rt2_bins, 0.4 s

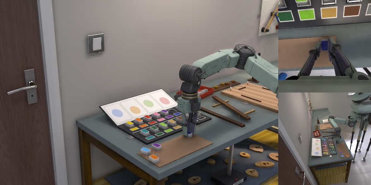R 518 328 21, 0 0 -100, 1 -100 0, 21. Base. Camera -503 1251 685, 78 -52 -34, -56 -83 -1

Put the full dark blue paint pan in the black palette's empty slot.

0 131 126 152 128 128 128 232 128 128 128
